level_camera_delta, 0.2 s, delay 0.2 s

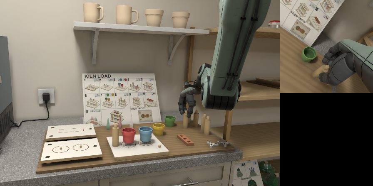R 252 333 1138, -1 100 3, -28 -4 96, 33, tips 20 30 149, 31 82 150, 8 82 150, -13 48 79. Base. Camera 426, 1 20 98, 100 -4 0

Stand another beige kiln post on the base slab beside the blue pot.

R500505499500500500498t500502500i500499500m500498500r500500500 B500500500
